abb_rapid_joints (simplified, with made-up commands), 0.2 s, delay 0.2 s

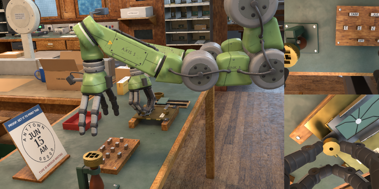R joints -6 -6 69 39 131 146 -100, 492 -113 66, -18 14 -97, -63 -77 0, 18, tips 19 -17 146, 18 17 146, -18 6 142, -18 -5 142. L joints 12 -17 93 42 75 -165 153, 484 284 185, 0 0 -100, 0 -100 0, 126, tips 18 74 147, 18 -74 147, -18 -74 147, -18 74 147. Torso joints 804. Base. Camera 54 1066 535, 34 -89 -30, -94 -33 -7
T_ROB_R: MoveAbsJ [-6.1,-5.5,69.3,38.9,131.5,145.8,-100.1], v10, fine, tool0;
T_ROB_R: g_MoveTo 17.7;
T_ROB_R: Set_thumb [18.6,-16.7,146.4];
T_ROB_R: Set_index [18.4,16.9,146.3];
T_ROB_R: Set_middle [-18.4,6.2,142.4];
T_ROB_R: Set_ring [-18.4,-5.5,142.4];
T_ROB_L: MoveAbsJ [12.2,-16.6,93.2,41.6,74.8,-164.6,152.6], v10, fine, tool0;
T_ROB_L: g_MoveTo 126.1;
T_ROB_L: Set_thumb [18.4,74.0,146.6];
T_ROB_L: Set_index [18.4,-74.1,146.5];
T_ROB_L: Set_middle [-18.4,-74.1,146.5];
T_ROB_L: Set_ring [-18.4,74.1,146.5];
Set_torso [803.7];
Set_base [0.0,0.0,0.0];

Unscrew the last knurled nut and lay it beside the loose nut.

T_ROB_R: MoveAbsJ [-10.1,-4.2,80.0,20.9,125.0,141.1,-146.2], v400, fine, tool0;
T_ROB_R: g_MoveTo 3.4;
T_ROB_R: Set_thumb [18.5,-7.6,143.3];
T_ROB_R: Set_index [18.4,4.7,142.4];
T_ROB_R: Set_middle [-18.4,5.4,142.6];
T_ROB_R: Set_ring [-18.4,-5.8,142.7];
T_ROB_L: MoveAbsJ [12.3,-16.8,93.4,41.7,74.9,-164.6,152.6], v10, fine, tool0;
Set_base [-0.1,0.0,0.0];
